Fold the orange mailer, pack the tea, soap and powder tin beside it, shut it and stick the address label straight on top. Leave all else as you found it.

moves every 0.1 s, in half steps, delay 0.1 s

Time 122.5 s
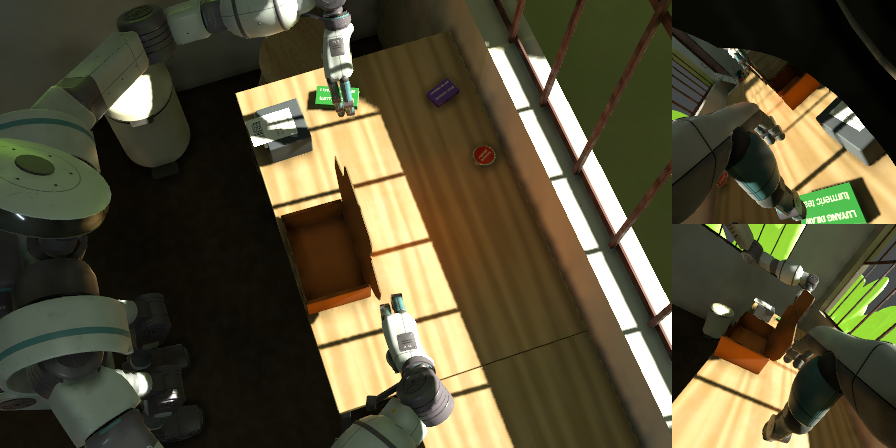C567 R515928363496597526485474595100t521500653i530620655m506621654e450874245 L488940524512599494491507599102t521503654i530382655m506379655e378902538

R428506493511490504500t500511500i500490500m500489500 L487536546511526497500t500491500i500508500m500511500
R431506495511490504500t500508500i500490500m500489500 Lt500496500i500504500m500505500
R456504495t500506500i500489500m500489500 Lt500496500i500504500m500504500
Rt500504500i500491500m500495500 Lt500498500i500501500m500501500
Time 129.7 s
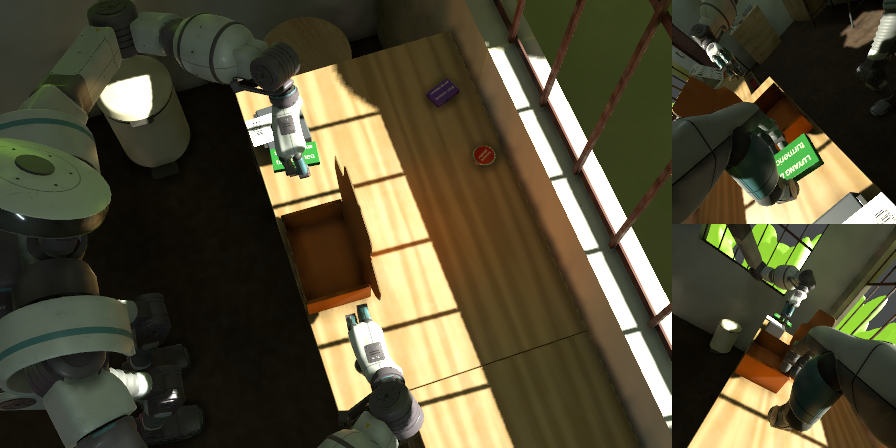C567 R499929361492594533479466592062t521517653i530599654m506600655e440873237 L462932471512599510480492598049t522479653i530409654m506409654e359902543

L531500395500494500500
L534502395500494500500
L534502395501494498500
L533502396501494498500
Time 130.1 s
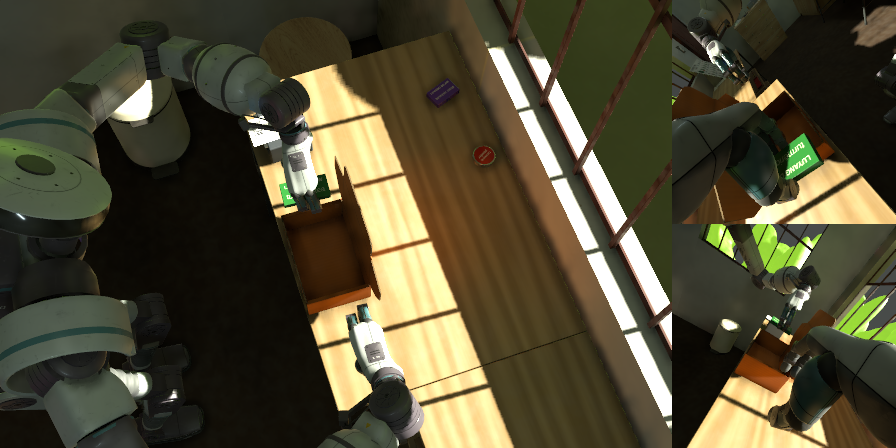C567 R500929361492594533479466592062t521517653i530599654m506600655e440873237 L469933449511599511475492597049t522479653i530409654m506409654e376911534

L529512406501494498500
L527524423
L517550452500498500500
L510570478
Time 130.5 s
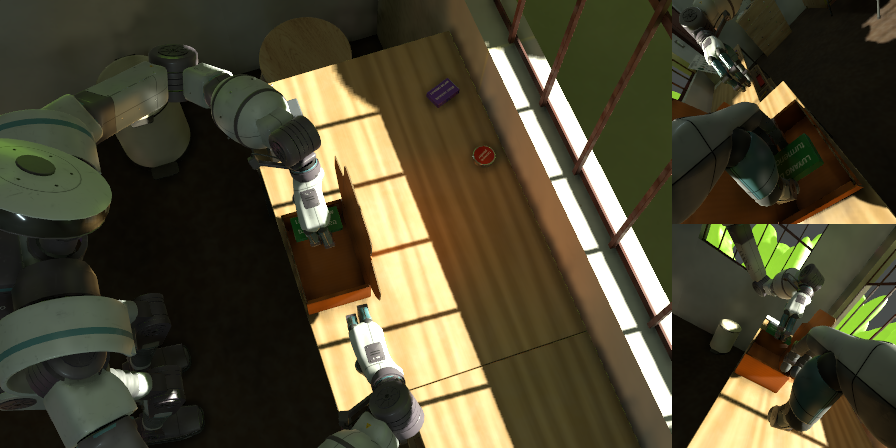C567 R500929361492594533479466592062t521517653i530599654m506600655e440873237 L476936430510599512472491596049t522479653i530409654m506409654e391918523

L505584496
L503586502499500497500
L503576502
L503560502
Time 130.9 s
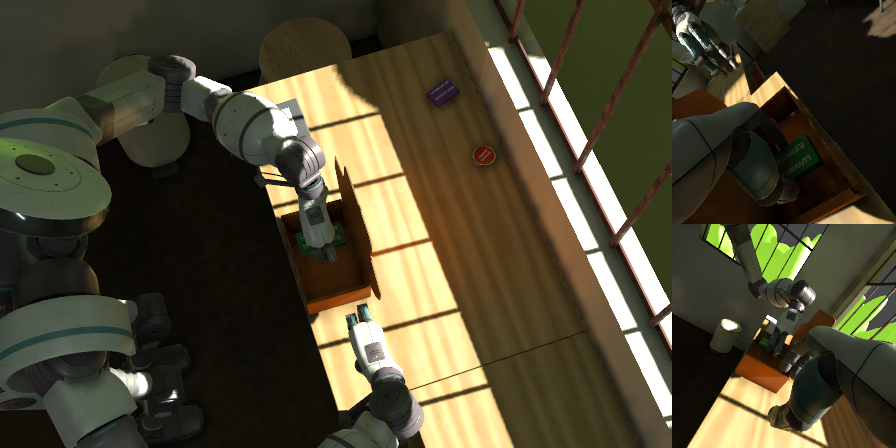C567 R499929362492594533479466592062t521517653i530599654m506600655e440873237 L477954429510599512471491595049t522479653i530409654m506409654e388925519

L502544501
L500534500t501491499i499506499m500504499
L500518500t500497500i500502500m500501500
Lt500501500i500499500m500499500
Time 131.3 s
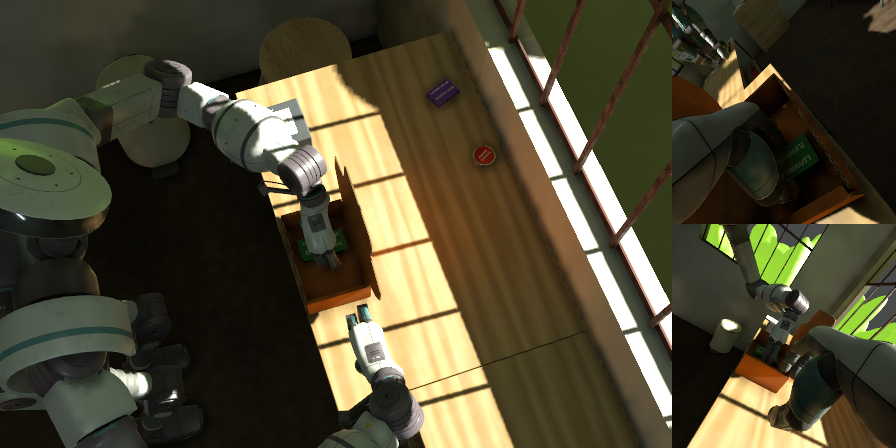C567 R500929361492594533479466592062t521517653i530599654m506600655e440873237 L477963429511599512471491595050t522479653i530410654m506409654e384928518

hold
Li500499500m500499500
Lt501500500i500498500m500499500
Lt500502500i500496500m500497500
Lt500505500i500491500m500493500
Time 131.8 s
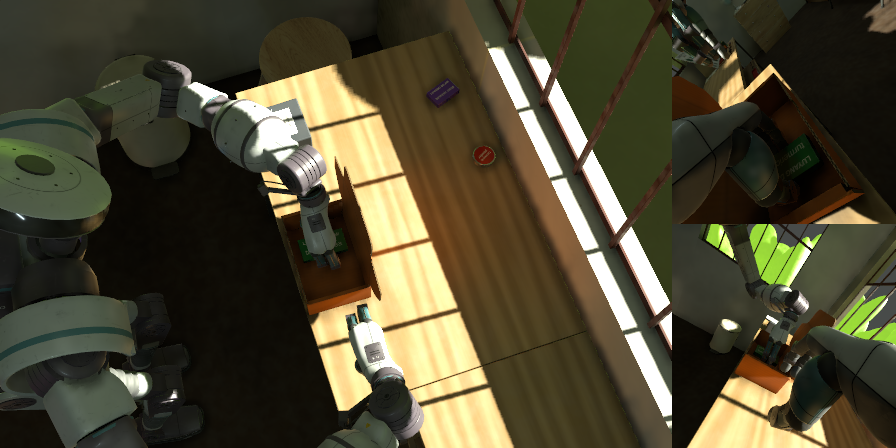C567 R499929361492594533479466592062t521517653i530599654m506600655e440873237 L477963429511599512471492595053t522481653i530408654m506407654e384928518

Li500490501
Lt500502500i500489501
Lt500499500i500490501
Li500491500
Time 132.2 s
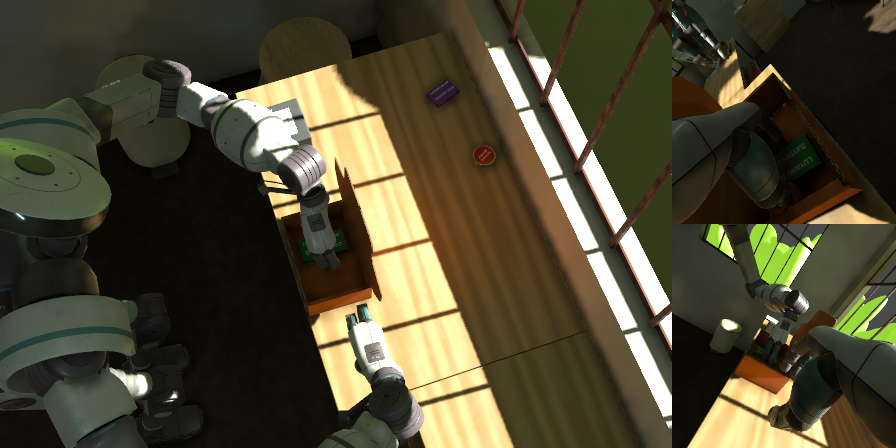C567 R499929361492594533479466592062t521517653i530599654m506600655e440873237 L477962429511599512471492595063t521486653i530403654m506401654e384928518

Li500492500
Li501492500
hold
hold
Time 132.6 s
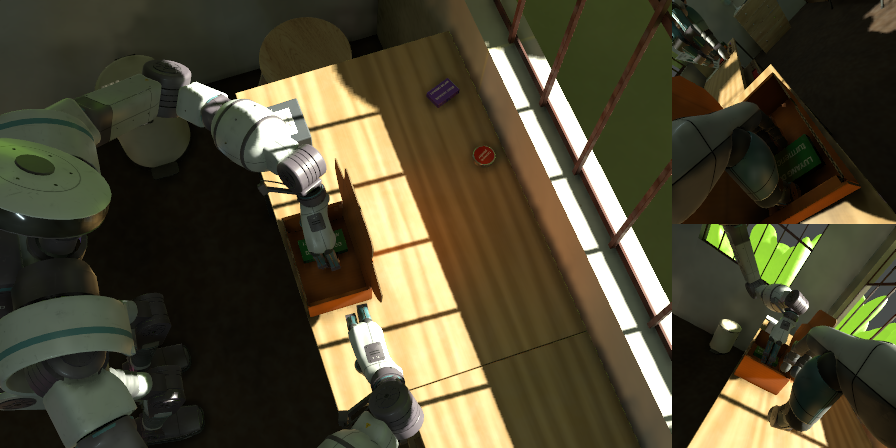C567 R499929361492594533479466592062t521517653i530599654m506600655e440873237 L477962429511599512471492595064t522484653i530399654m506401654e384928518

Li500495501
hold
Li500497501
L500506500
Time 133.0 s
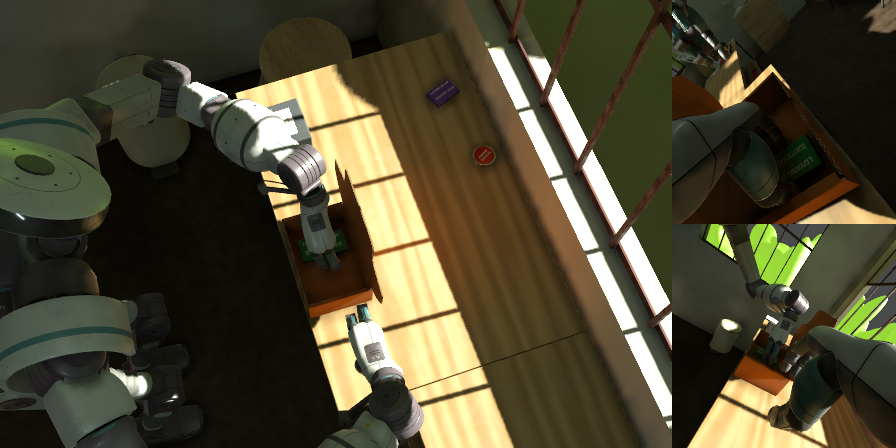C567 R499929361492594533479466592062t521517653i530599654m506600655e440873237 L477962429511599512471492595064t522484653i530397655m506401654e384928518

Li501499500
L499502502
L499478502i501500500
L497446501
